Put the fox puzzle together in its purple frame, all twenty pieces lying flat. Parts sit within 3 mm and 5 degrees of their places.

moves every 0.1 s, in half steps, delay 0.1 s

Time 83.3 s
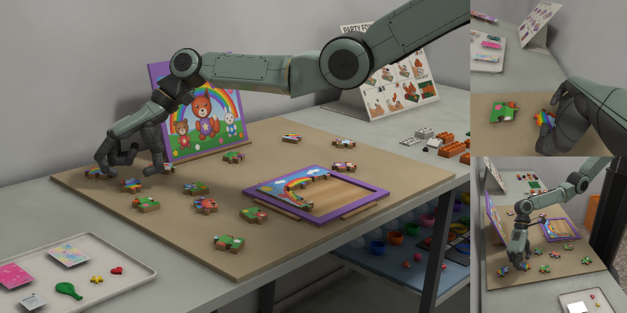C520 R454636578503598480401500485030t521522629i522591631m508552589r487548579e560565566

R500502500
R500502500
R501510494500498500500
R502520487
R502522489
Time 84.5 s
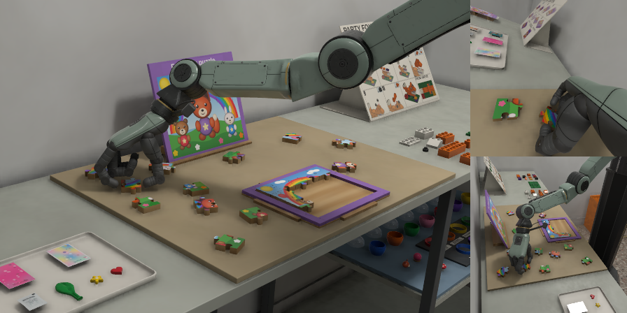C520 R455642576503598480401500484030t521522629i522590631m508552589r487548579e559565565

hold
Rt500503500i500495500
Rt500504500i500495500
Ri500495500
Rt500501500i500495500
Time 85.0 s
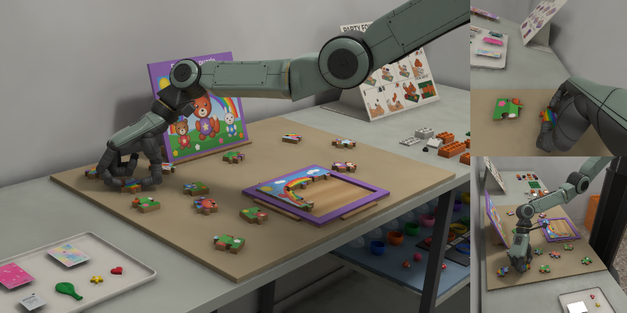C520 R455642576503598480401500484021t522528629i523583630m508552589r487548579e559565565

Rt500502499i500497499m500500499
Rt501506498i501494497m500500496r500500497
Rt501511497i502490496r500500496
R500500500t501510497m500500496
R500488500t501512496i502488496m500500496r500500497
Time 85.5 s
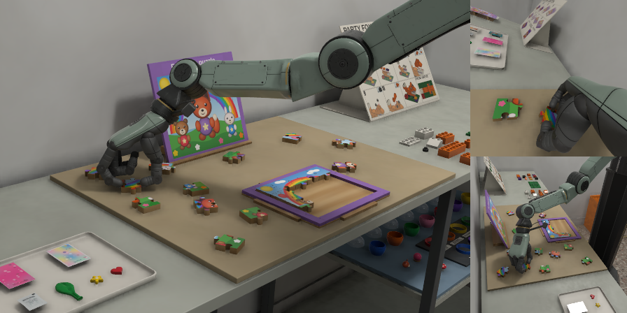C520 R455641576503598480401500484020t522528629i523582630m508552586r487548576e559565565

R500474500500502500500m500500496r500500497
R506470501500512500500m500500496r500500497
R515474503500522500500m500500496r500501497
R519476505498526500500m500500496r500501497
R524480508498534500500
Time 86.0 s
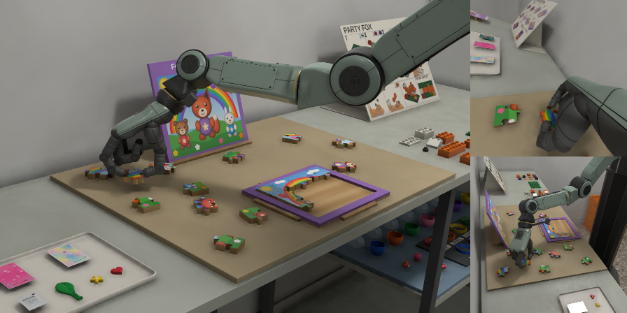C520 R457635577500598480400499496020t522528629i523582631m508553579r487549571e565572563

R528488511500544498500m500501498r500501497
R532492511500550498500
R536492510500554500500
R539494511500560500500m500501499r500502499
R541496511500562500500
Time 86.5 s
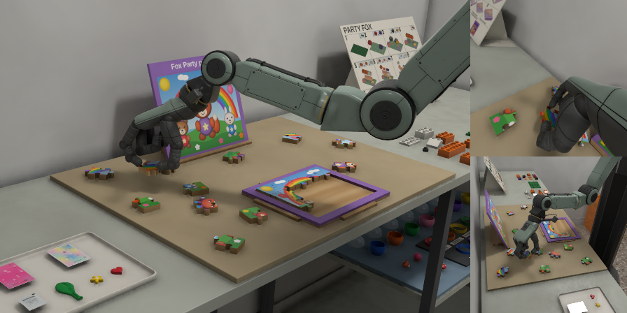C520 R465631580491598480409499541020t522528629i523582631m508554576r487550568e579585555

R541498511500562500500
R539500513500564498500
R539502513500564498500
R539502511500562500500
R539502511502562500500
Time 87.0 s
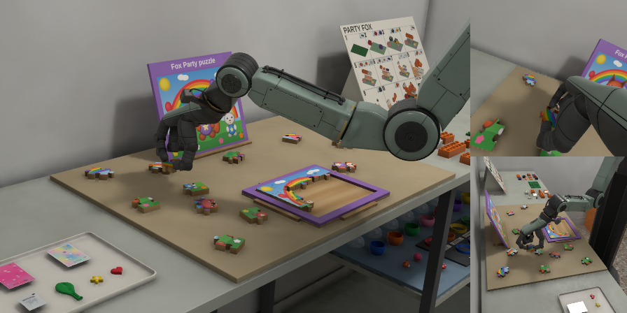C520 R476631583480597488448500586021t522528629i523582631m508554576r487552567e588592547

R539500511502564498500
R539500511500564498500
R537500512500564498500
R537500512502564498500
R539500511502564498500
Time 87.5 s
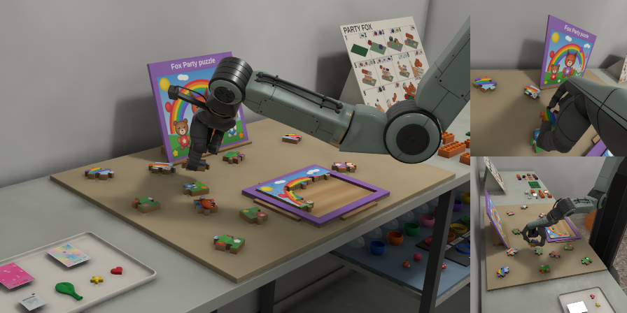C520 R487631587476597502507500600021t522528629i523582631m508554576r487552567e587592543

R536498510500564498500
R534496510500562498500
R532496511502558498500
R528498509502548498500
R519498507500534498500
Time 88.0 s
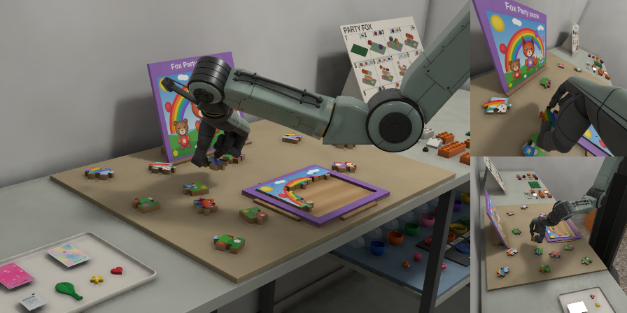C520 R497630591480597516560500580021t522528629i523582631m508554576r487552567e578587543

R511498504500518498500
hold
hold
hold
B497500500
B488500500
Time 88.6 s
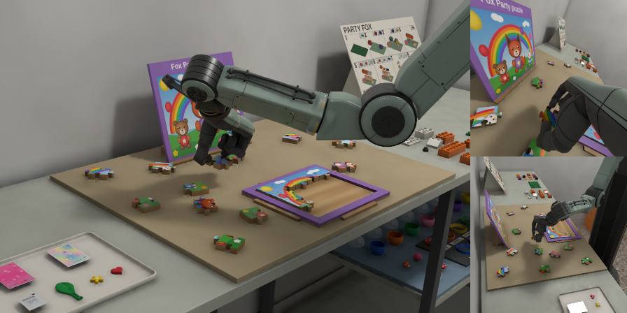C520 R499630592483597518569499572021t522528629i523582631m508554576r487552567e575585544

B475500500
B463500500
B454500500
B449500500
B448500500
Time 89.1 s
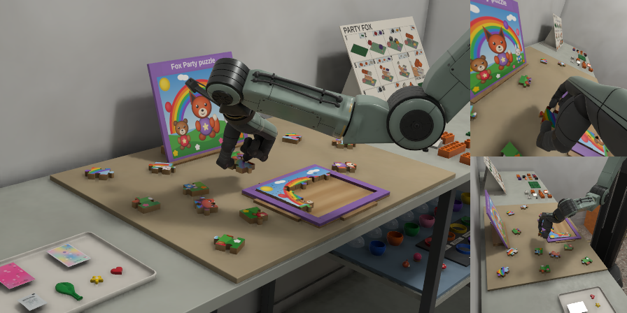C520 R514630588483597518569499572021t522528629i523582631m508554576r487552567e590584540

B450500500
B456500500
B465500500
B477500500
B490500500
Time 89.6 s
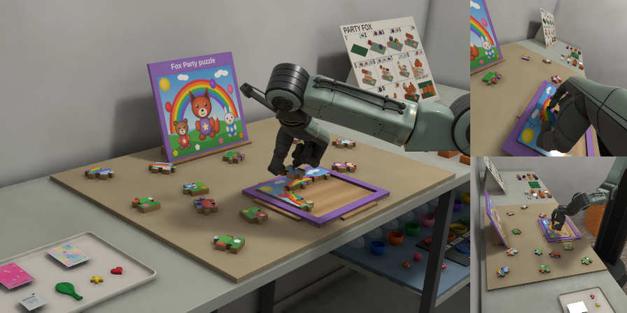C520 R539629581482597518569499572021t522528629i523582631m508554576r487552567e615585533

hold
hold
hold
hold
R502510498
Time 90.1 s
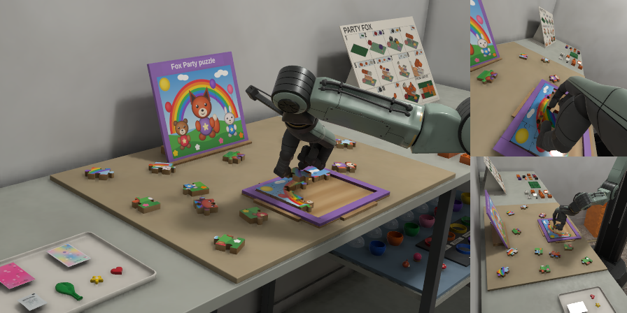C520 R540630581483597518569499572021t522528629i523582631m508554576r487552567e617585533

R498524498
R496530501
R498524500
R502512500
hold
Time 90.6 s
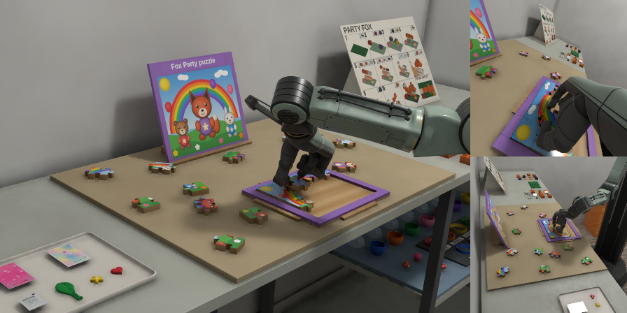C520 R540635581483597518569499572021t522528629i523582631m508554576r487552567e617585533

hold
hold
R502502498508502499500
R503502495514504500500
R501500496514502500500
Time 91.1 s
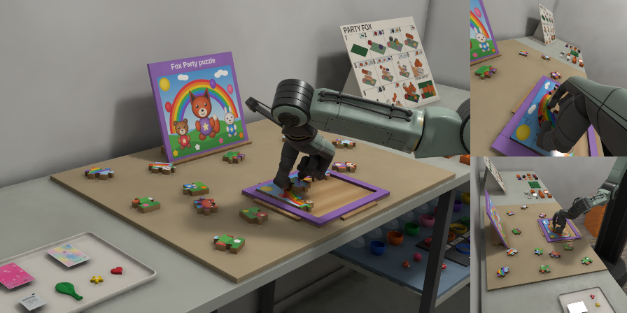C520 R541636581483597520569497572021t522528629i523582631m508554576r487552567e617585532

R502500498510502498500
R502504500
R500506500
R500506500
R500504500
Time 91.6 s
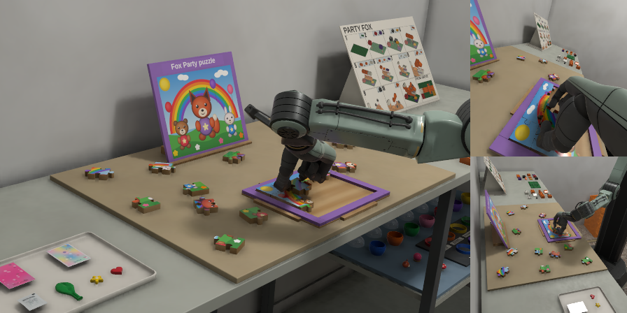C520 R541637580484595527571491570021t522528629i523582631m508554576r487552567e617585531

hold
hold
hold
R498500498500502500500
R498500498498502500500
R500500500496500501500
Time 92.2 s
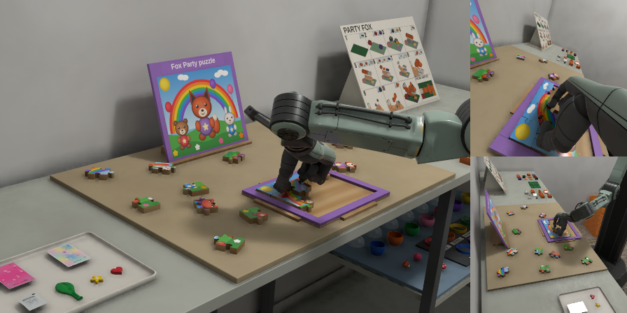C520 R541637580485595527571491570021t522528629i523582631m508554576r487552567e616584531

R500502502492500499500
R500504502488500500500
R500504502488500500500
R500504502490500500500
hold
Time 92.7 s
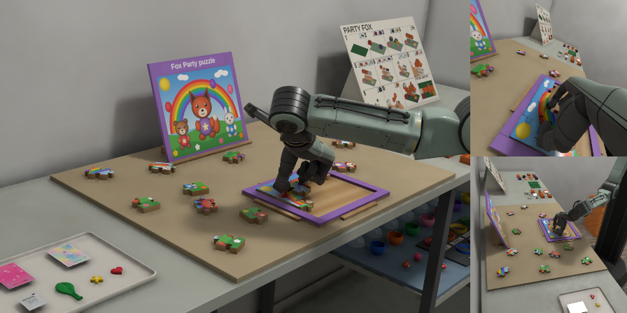C520 R541638580484597520571497570021t522528629i523582631m508554576r487552567e616584532

hold
hold
R500502500500498500500
R500504502
R500504502500498500500
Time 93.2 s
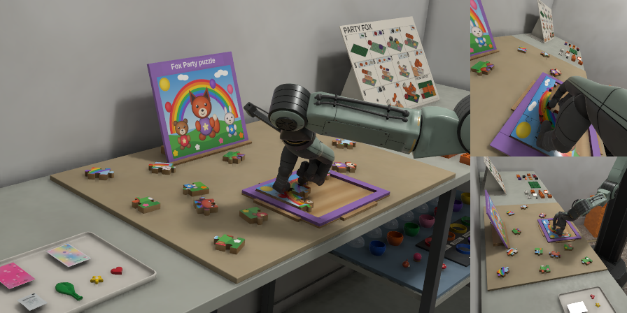C520 R541639580484597517571499571021t522528629i523582631m508554576r487552567e616584533

R500502500
hold
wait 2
Rt501506498i501494498
R500498500t501500500i500499500
R500496500t500499500i500501500
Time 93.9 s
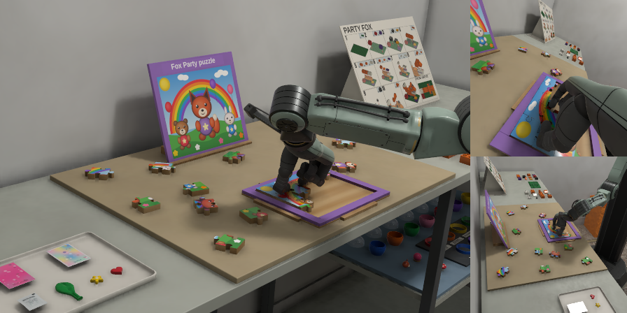C520 R541639580484597517570499571021t522528629i523582631m508554576r487552567e616584533

R502494502
R506482511500498500500t500498500i500502500
R513468528498494498500t499496500i499505500m500499506r500498505
R530468558497486496500t499495501i499507500m500498509r500496508
R545476583495480495500t499496500m500498509r500497508
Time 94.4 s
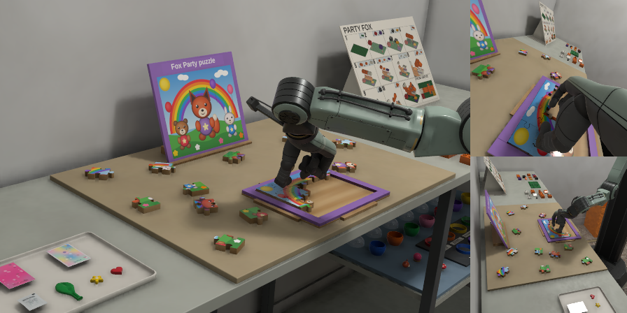C520 R542635583484597516569499573025t523526629i523585631m508554577r487551569e618585534

R552484599495476495500m500500507r500499506
R553492604497476494500t500500499m500500505r500500504
R553498606497476492500r500500503
R553500604497474492500
R553500604499474492500
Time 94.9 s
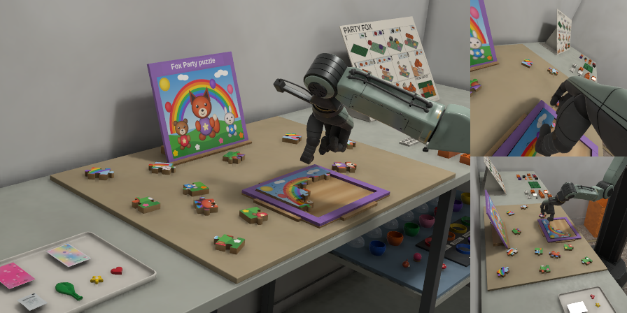C520 R555631607486599509553500585030t522522629i522590631m508552589r487548578e629590543

R553500606499476494500
R553500606499476494500
R553502604499474492500
R553502604499474492500
R553502604501476494500
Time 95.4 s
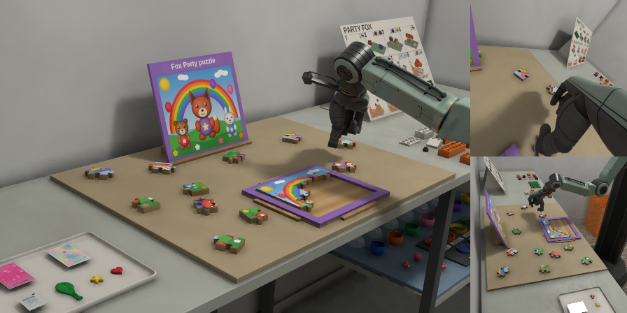C520 R571631638493600502528500596030t522522629i522590631m508552589r487548579e637591554

R550506601501476494500
R547514591501478494500
R534522569501484496500
R521528541502490498500
R507518517
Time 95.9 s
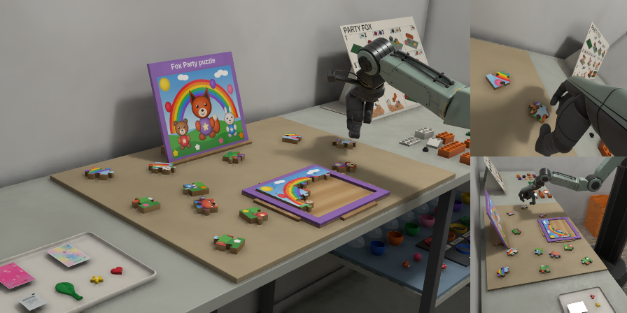C520 R585634664500600500507500600030t522522629i522590631m508552589r487548579e641587566

hold
hold
hold
R494512499
R488522500
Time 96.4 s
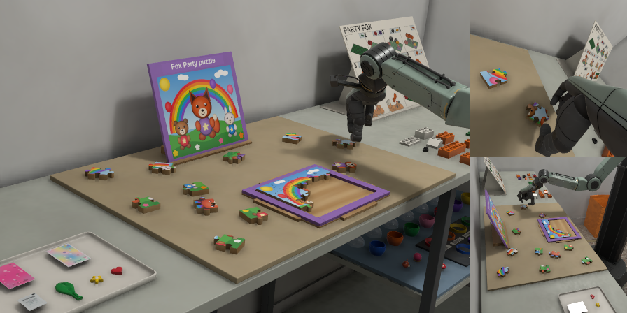C520 R586636666500600501505499600030t522522629i522590631m508552589r487548579e641587567

R488522502
R494518501
R498510498
R500504498
hold
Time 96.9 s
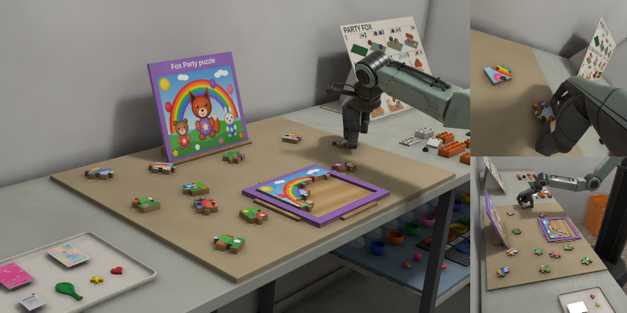C520 R584641666500600500505500600030t522522629i522590631m508552589r487548579e640586568

hold
Rt500502500i500498500
Rt500505500i500495500
hold
Ri500496500
Rt501503500i501495500
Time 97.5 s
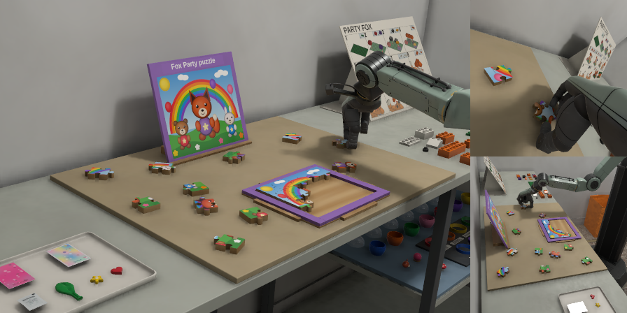C520 R584641666500600501505499600023t522527629i522586631m508552589r487548579e640587568

Rt501503500i501494500
Rt500501500i501494500
R500500500t500502499i500496498m500500499r500500499
Rt500506497i501494496m500500497r500500497
Ri501495497m500500496r500500496
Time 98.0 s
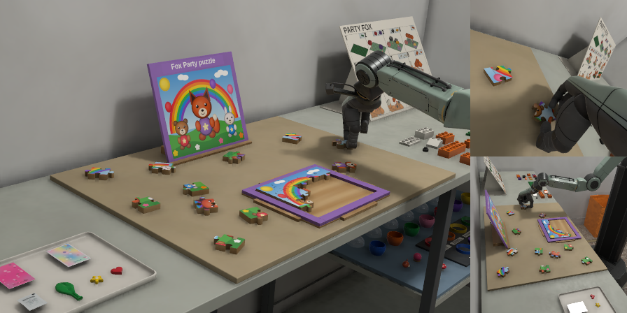C520 R584641666500600501505499600020t522527629i523582631m508552589r487548579e640587568

R500498500t500508497i501492497m500500496r500500496
R500486500t500508497i501490497m500500496r500500497
R499474496500498500500t501509497m500500496r500500497
R492460477500494500500i502489496m500500496r500501497
R483456450500488500500
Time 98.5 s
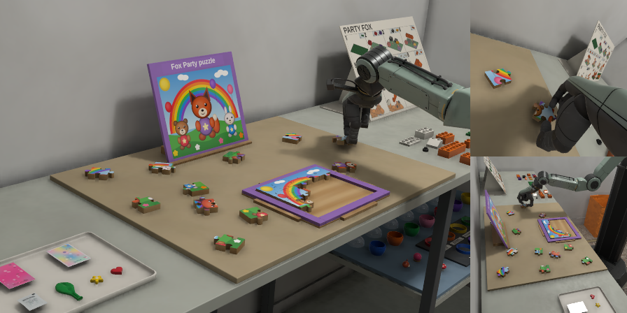C520 R583637665500600501504499600020t523528629i523583631m508552582r487549573e640587567

R474466421500480500500t500511496i502488495m500501497r500501497
R466482400500474500500
R463492393498470502500t500512496i502487495m500501497r500501498
R463498393498470502500
R465502392498472500500r500501498
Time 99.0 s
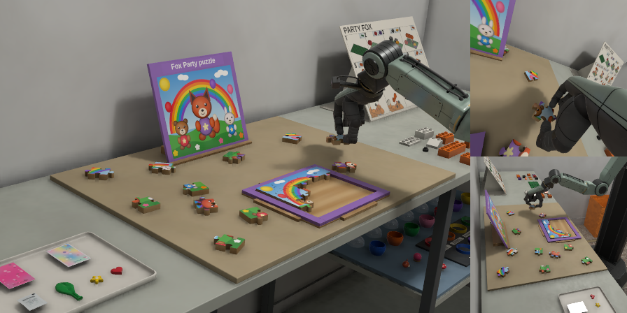C520 R575631641498600501482498598021t522528629i523582631m508554577r487550569e645594554

R465502390498472500500
R462500389498470502500
R463500391498470502500
R463502391496470501500
R463502391496470501500
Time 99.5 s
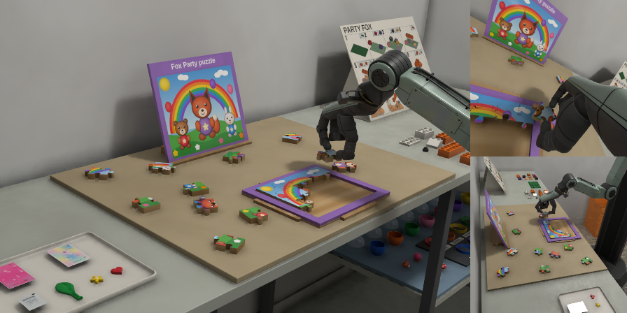C520 R565631611497600501456498590021t522528630i523582631m508554577r487551567e652599540

R463502393498472502500
R463504393498472502500
R463506395496472501500
R467510402496474501500
R475518429498480500500
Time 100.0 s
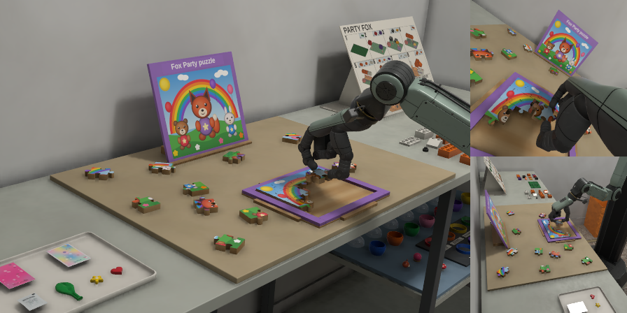C520 R555632582497600499434499575021t522528630i523582631m508554577r487551567e656601532

R485526458498488500500
R493518481
R499506494498498502500
hold
R500500500
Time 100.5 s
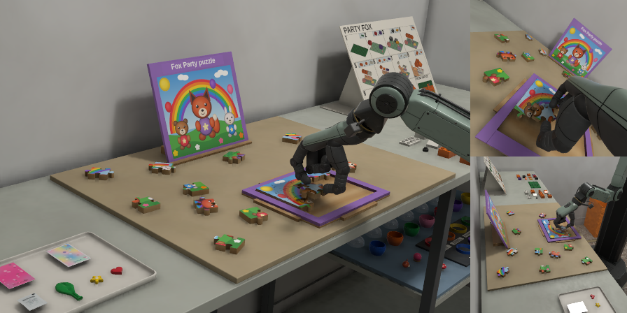C520 R552636574496600498429499570021t522528630i523582631m508554577r487551567e658601530

hold
R500502500498500500500
R500506500496500503500
R500508500
R500506500
R500506500
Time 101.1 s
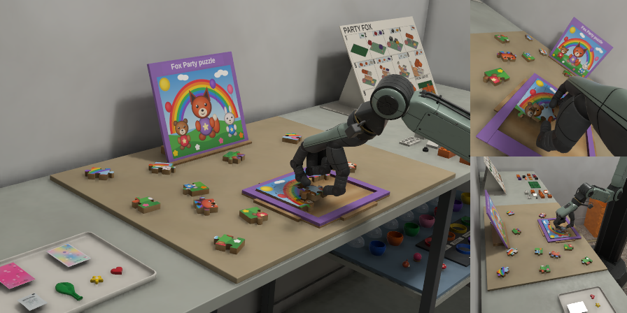C520 R552637574495600496429499570021t522528630i523582631m508554577r487551567e658601530

R500506500
R500504500
R500504500
hold
hold
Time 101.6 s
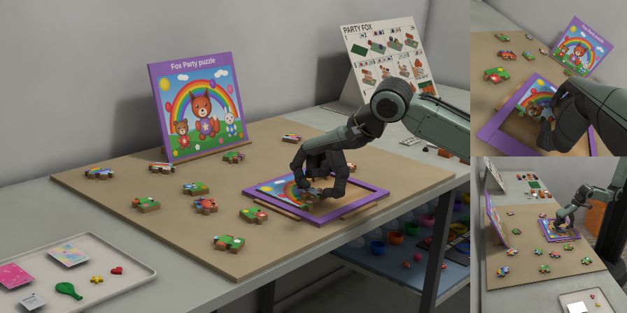C520 R552638574495600496429499570021t522528630i523582631m508554577r487551567e659601530

hold
R500502500
R500502500498498502500
R500504500
hold
R500504500
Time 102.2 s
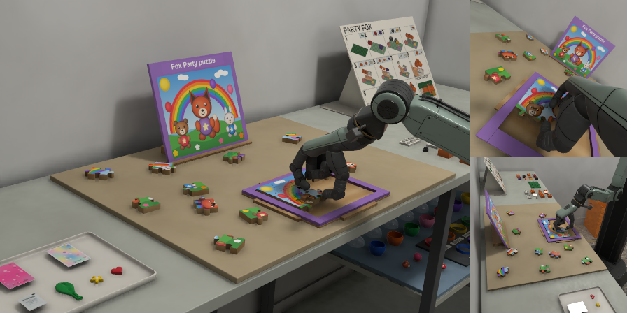C520 R552639574494600496428499569021t522528630i523582631m508554577r487551567e659601530

hold
hold
hold
Rt500506498i501494498
R500498500t501500500i500499500
R500496500t500499500i500501500
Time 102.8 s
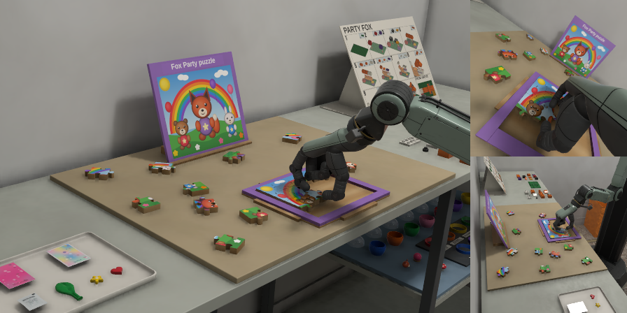C520 R552639574494600496428499569021t522528630i523582631m508554577r487551567e659601530

R500492500
R493482495500502500500t500498500i500502500
R483472487502504498500t499496500i499505500m500499505r500498505
R461470472502510498500t499494501i499507500m500498508r500497507
R439472456501516496500t499497500m500499509r500498509
